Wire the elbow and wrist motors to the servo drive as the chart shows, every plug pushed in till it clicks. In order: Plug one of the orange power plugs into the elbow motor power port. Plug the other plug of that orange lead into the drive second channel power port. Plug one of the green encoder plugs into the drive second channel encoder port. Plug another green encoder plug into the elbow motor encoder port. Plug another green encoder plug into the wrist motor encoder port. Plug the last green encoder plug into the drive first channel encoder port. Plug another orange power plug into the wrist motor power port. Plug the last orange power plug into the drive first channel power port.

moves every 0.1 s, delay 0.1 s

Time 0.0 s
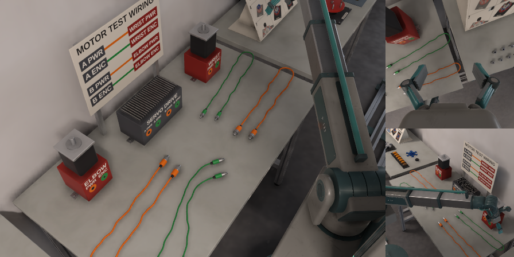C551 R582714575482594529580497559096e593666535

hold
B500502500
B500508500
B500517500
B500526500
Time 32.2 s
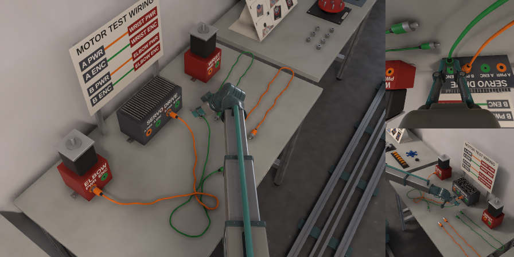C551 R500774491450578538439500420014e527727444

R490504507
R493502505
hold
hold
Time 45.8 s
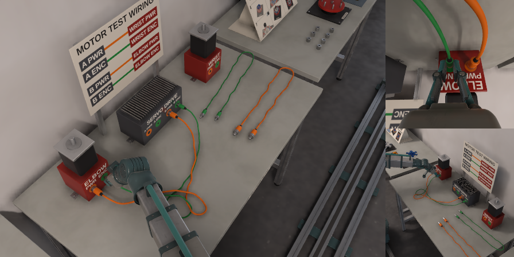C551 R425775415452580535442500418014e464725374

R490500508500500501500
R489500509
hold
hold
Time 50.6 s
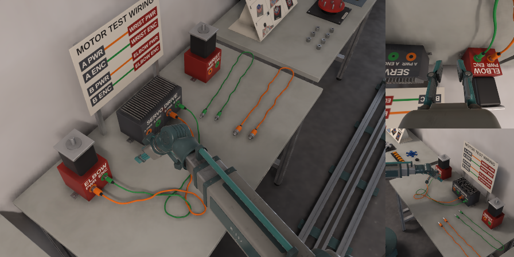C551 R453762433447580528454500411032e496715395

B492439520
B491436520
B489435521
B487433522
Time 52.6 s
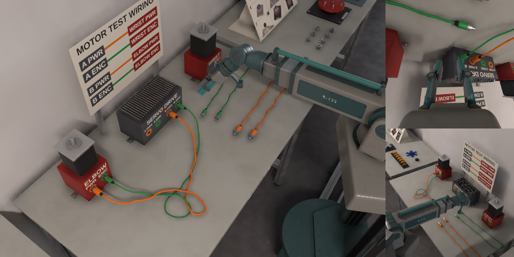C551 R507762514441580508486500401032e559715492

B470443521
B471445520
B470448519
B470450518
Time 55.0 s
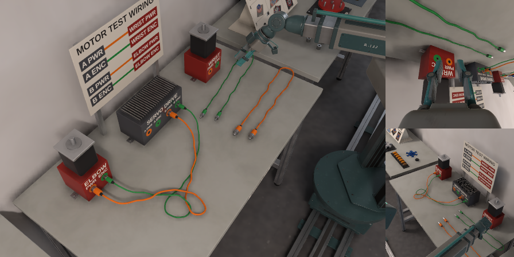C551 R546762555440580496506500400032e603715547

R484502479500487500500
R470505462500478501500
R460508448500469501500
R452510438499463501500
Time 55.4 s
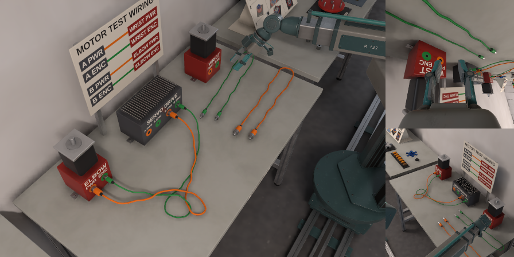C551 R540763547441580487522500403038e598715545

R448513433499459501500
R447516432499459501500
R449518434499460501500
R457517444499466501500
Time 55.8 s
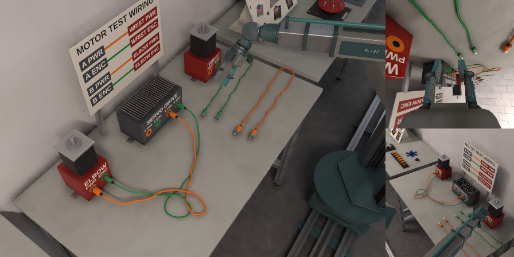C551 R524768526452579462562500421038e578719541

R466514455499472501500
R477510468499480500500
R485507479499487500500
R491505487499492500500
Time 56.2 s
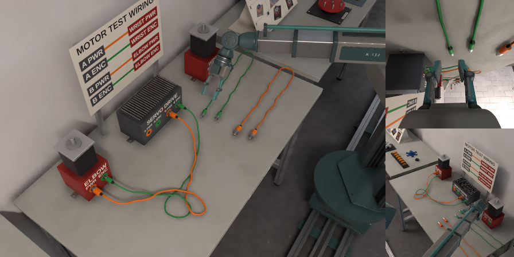C551 R513772512465579449583500444038e558724535

R494503492499495500500
hold
R498501498500499500500
hold
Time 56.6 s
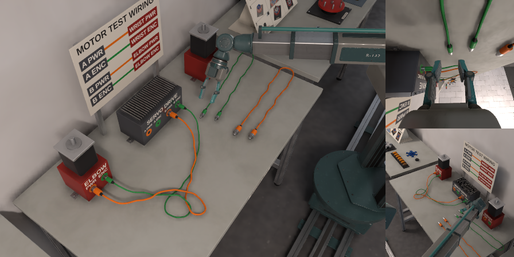C551 R511773509468578447586500449038e553725534

R500500500
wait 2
R497510493500501500495
R494520487
R492530484500502500500
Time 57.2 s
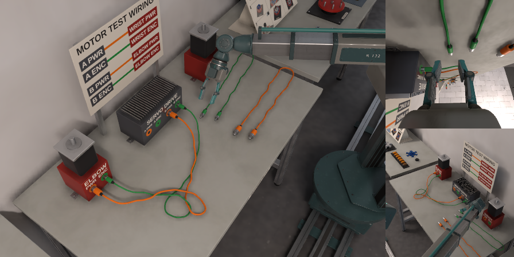C551 R510775508468579447586500448037e553726533

R492532486
R495527491
R497518495
R499509498
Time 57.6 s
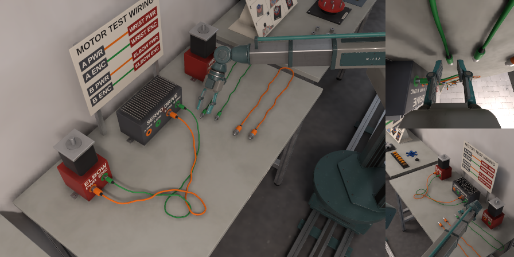C551 R508784504467578447585500447033e551734529

hold
hold
R500501500500500500467
hold
hold
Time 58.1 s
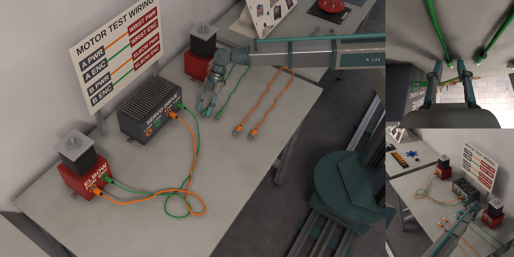C551 R508786504467578448585500447033e551736529

hold
hold
hold
hold
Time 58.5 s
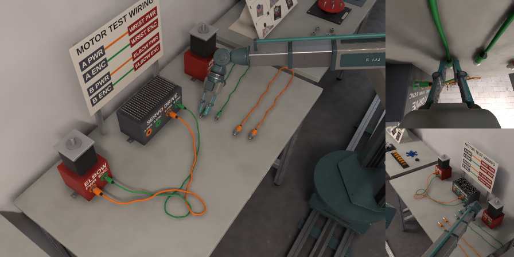C551 R508786504467578447585500447015e551736529

hold
hold
hold
R501488501
R503477503500503500500
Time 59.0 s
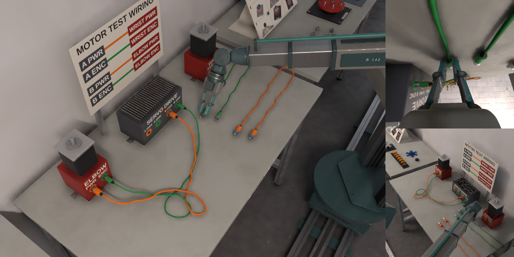C551 R508786504467578447585500447014e551736529

R510468512500513500500
R519467522500524500500
R526474531500533500500
R531483537500539500500
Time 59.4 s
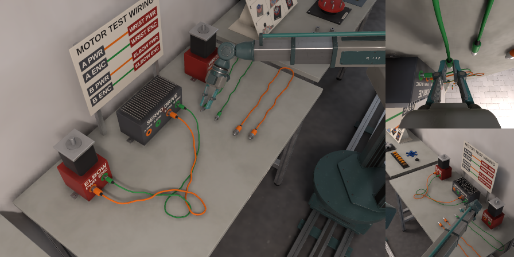C551 R510777507462579452578500437014e556729529

R533490539500541500500
R533493540500542500500
R534494540501543500500
R534495540501543500500
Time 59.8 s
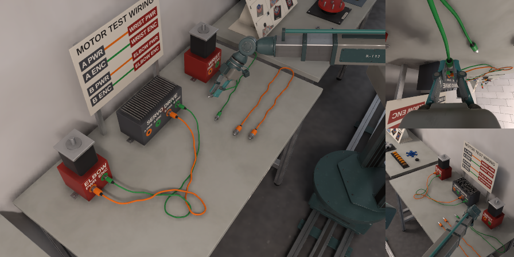C551 R521773519445579473543499410014e576725529

R535495540501543500500
R535495541501543501500
R534495541501543501500
R533496541501543500500
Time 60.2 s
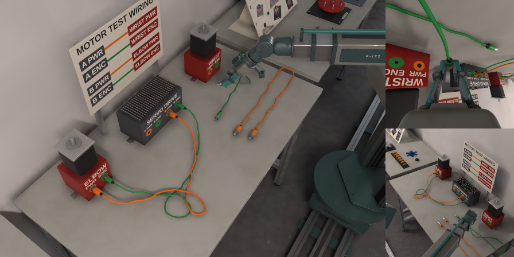C551 R532771532439579502496499400014e591723526

R530500542500542500500
R525505541500538500500
R511513535501528500500
R497519527
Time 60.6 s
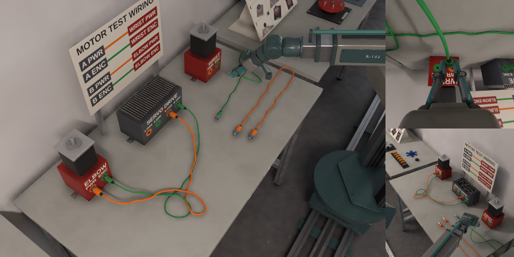C551 R543771546446579529452499412014e597722524

R488517518501507499500
R487511513
R490504508
R494501505
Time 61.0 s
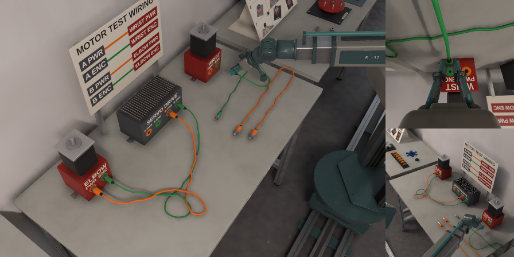C551 R541776553451579537440500420014e593727526

R496501502
R498500501
hold
hold
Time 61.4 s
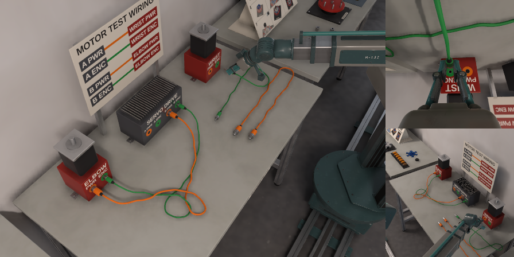C551 R539776554451579537440500420014e591727527

hold
R498500502
R495499504
R492498506499500500500
R491498507
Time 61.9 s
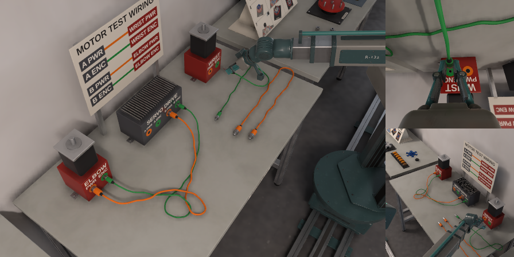C551 R538776555451579537440500420014e590727528

R490498508
R489498509
R489498509
R489499509
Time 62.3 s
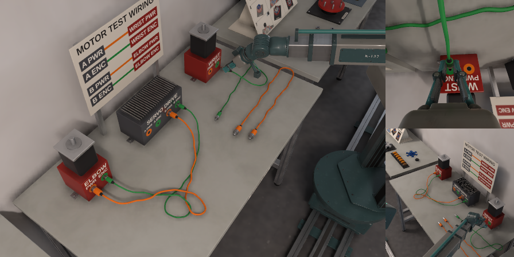C551 R535776558451579536440500420014e587726530

R489499508
R490500508
R490500507
R490500507
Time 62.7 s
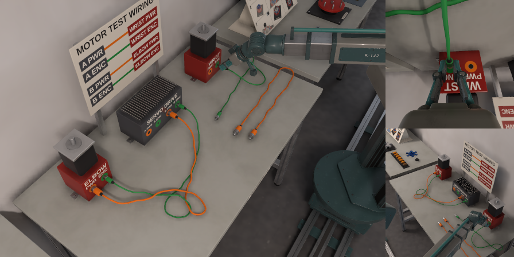C551 R531775560451579536440500420014e583726533

R490500507
R489500508500500500500
R489500507
R489501508
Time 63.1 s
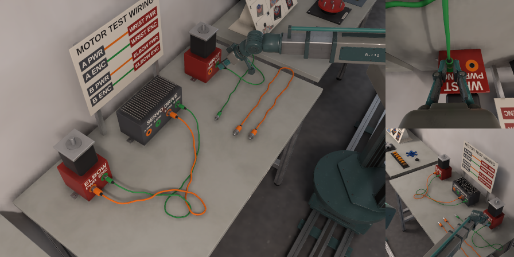C551 R530775562452580535440500420014e581726534

R491501506
hold
hold
R497501501
R501501498
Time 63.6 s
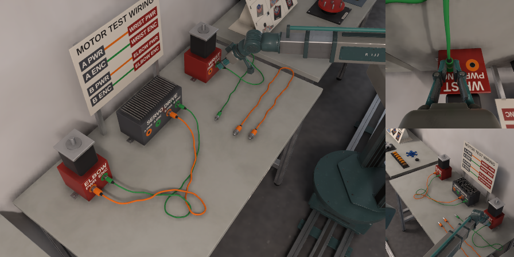C551 R529775562453581535440500420014e579726535

R502501498
R503500498
hold
hold
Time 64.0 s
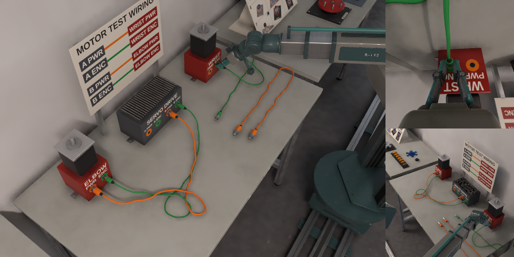C551 R529775562451579536440499420014e580726535

R501500499500500499518
R500500500
hold
hold
hold
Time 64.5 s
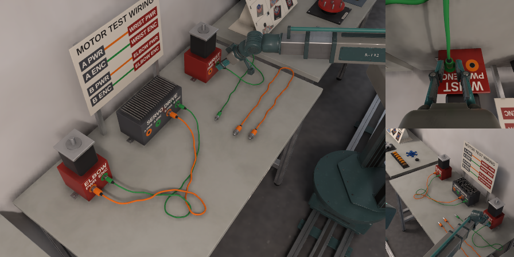C551 R529775562452580536440500420032e580726534

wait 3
R504490497
R507480493500498500500
R507474481500489501500
R505474470500478501506
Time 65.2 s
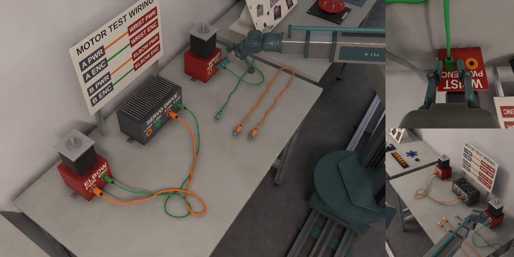C551 R530773561452580536440500420032e581724534

R501482462500468501500
R497489458501463501500
R495495457500460501500
R494498456500458501500
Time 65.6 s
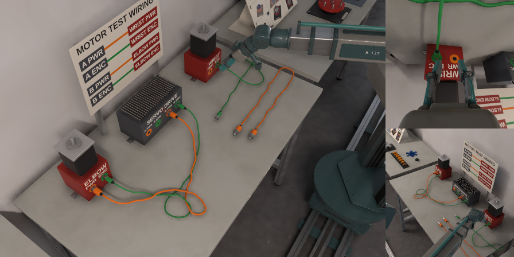C551 R531766550443580520466500406038e587718532

R494500456500458501500
R494502456500457501500
R494505455499457501500
R494507455499457501500
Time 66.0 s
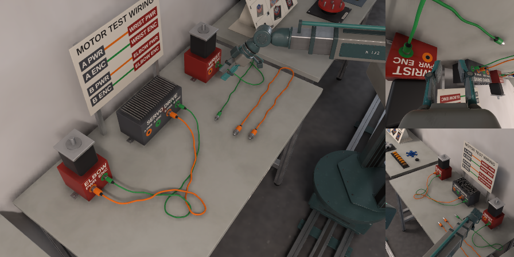C551 R529766536439579493512501401038e587718533

R495509455499458501500
R495510456499458501500
R496511457498459501500
R496511460498461501500
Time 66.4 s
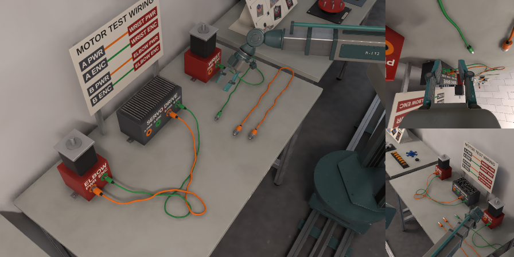C551 R527769521449579466556501417038e580721534

R497510467499467500500
R498508474499474500500
R498506482499482500500
R499504488499488500500
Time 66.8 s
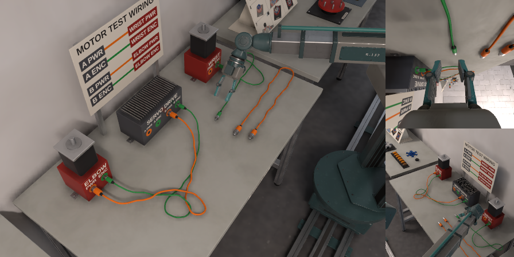C551 R526772510465578448584500445038e570724533

R499503492500492500500
hold
R500501497
R500500499500499500500
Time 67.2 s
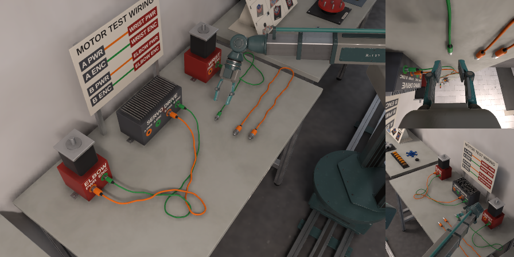C551 R526773506472578444589500455038e566725532

hold
hold
R497510493500500500494
R494520486500501500500
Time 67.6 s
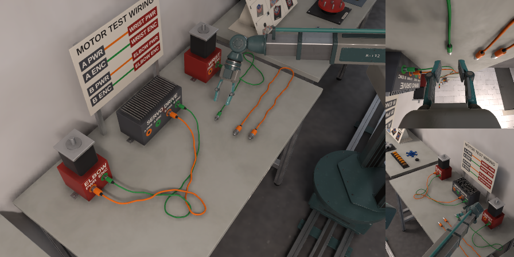C551 R526773506472578444590500456038e566725532

R493530483
R494532485
R496527490
R497518494
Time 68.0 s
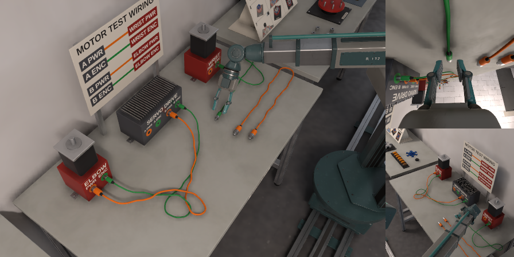C551 R524782501472578444589500455032e564732529

R499510498
R500504499
hold
R500500500500500500468
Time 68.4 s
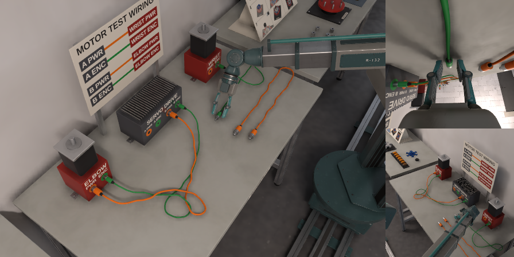C551 R523786500472578444589500455032e563736527

hold
hold
hold
hold
hold
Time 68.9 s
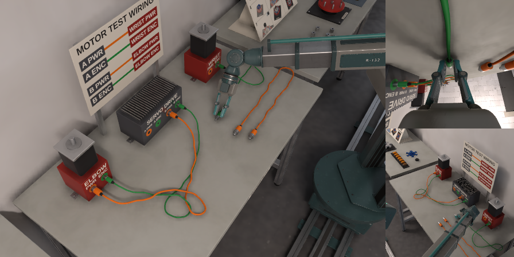C551 R523786500472578444589500455015e563736527

hold
hold
hold
hold
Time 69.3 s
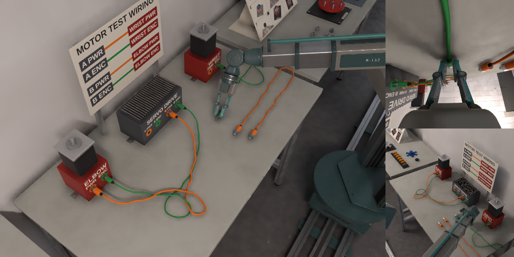C551 R523786500472578444589500455013e563736527

R500490500500501500500
R498479498500503500500
R491469491500511500500
R483467483500521500500
R476474476500530500500
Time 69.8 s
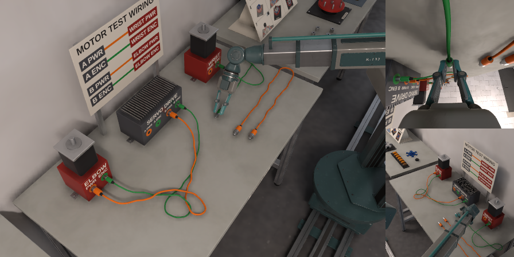C551 R522780499470578445588500452013e564732526

R471483473500536500500
R469490471500539500500
R469493471500540501500
R469494470500540501500
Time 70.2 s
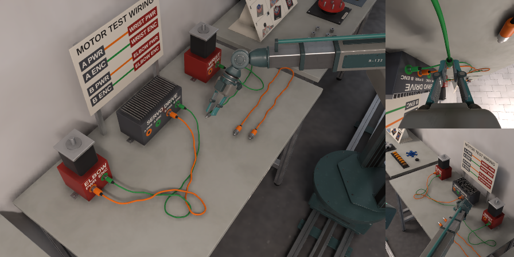C551 R514774491453579460564500423014e565726512

R469494470500540501500
R469494470499541501500
R469494470499541501500
R470495470500541501500
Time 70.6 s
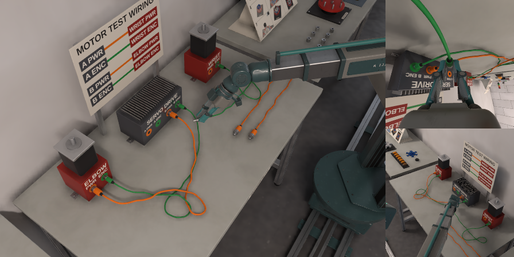C551 R504772482440579485524500403014e562724492

R470495471500541501500
R469496471500541501500
R468497473500540501500
R467503477500537501500
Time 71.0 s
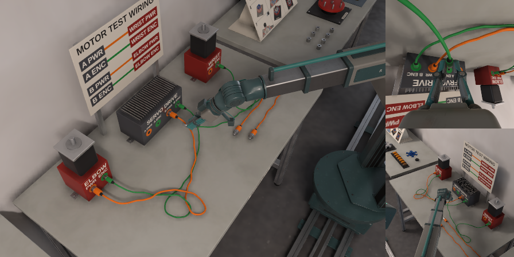C551 R494771472440579513479500402014e552723470

R468509483500532501500
R472515494500522500500
R477516503500512500500
R483513508
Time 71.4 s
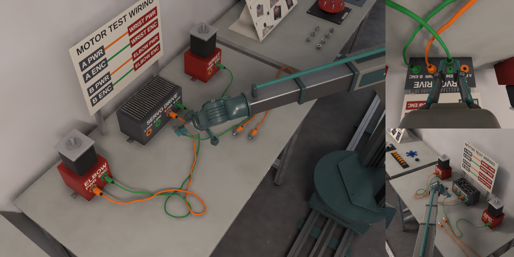C551 R483773466448578534445500417014e537726453

R487507508
R491503506
R494501505
hold
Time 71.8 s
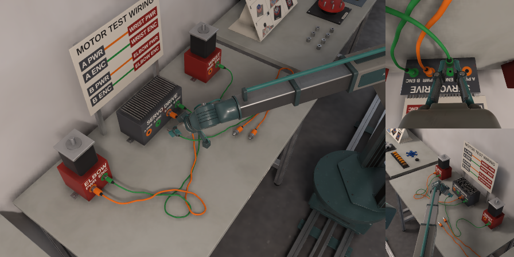C551 R478776468450578536441500419014e531728454

hold
hold
hold
R497500502
R494499504500501500500
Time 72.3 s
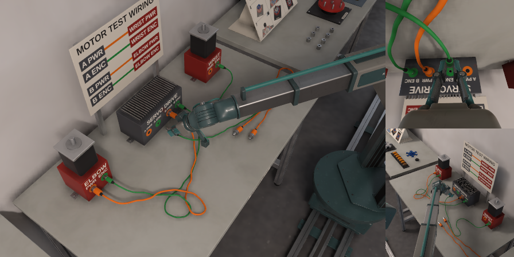C551 R477776469449578536441500419014e530729455

R491498506
R490498507
R490498507
R489498508
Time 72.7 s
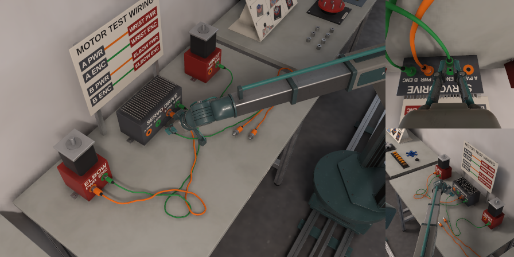C551 R475776471450578537441500419014e528728456

R489498509
R488498509
R489499508
R489499508
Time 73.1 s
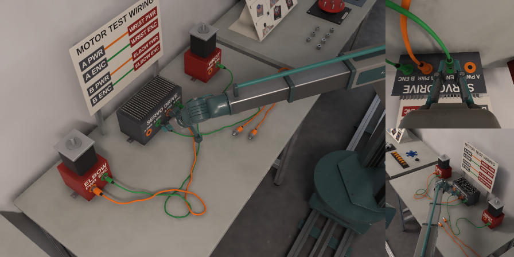C551 R471775474450578537441500419014e524728458

R490500507
R490500507
R490500507
R489500508
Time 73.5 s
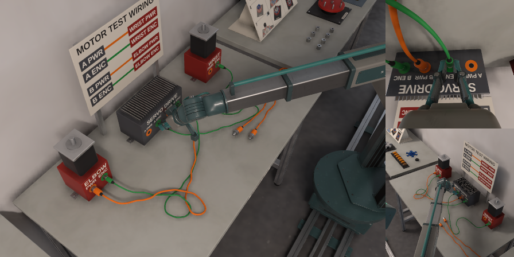C551 R468775476450579537441500419014e521728460

R490500507
R489500507
R490500507
hold
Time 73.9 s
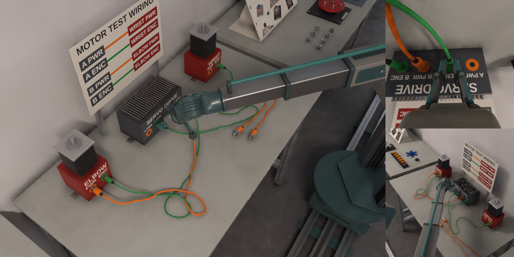C551 R467775477451579536441500419014e519727461

hold
R498500501
R502500498
R503500498
hold
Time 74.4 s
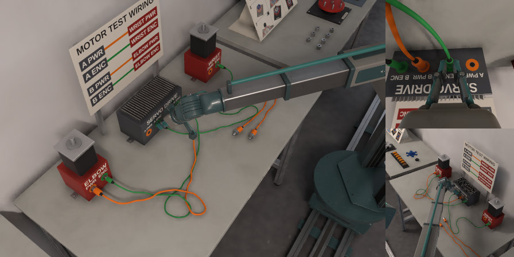C551 R467775477451579536441500419014e519727461

hold
R501500500500501500518
R500500501
hold
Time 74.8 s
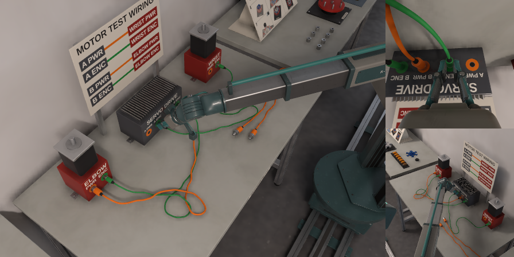C551 R467775477450578537441500420014e520728461

hold
hold
hold
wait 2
R503490498
